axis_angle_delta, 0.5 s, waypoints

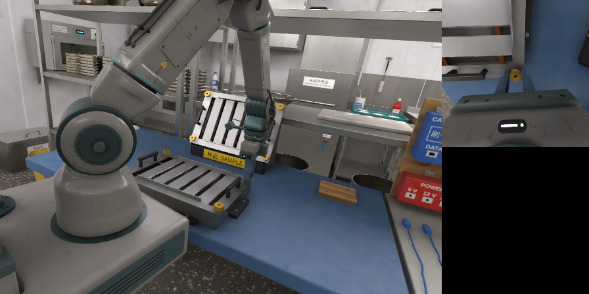R 503 -76 888, 0 0 -100, 98 21 0, 25. Base. Camera -158 -400 1221, 79 53 -32, 58 -81 11

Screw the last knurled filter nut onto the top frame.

position: 0.0 -0.1 -0.2; rotation: 0.00 0.00 -1.00 62.9; gripper: 0.1
base: 0.0 0.0 0.0
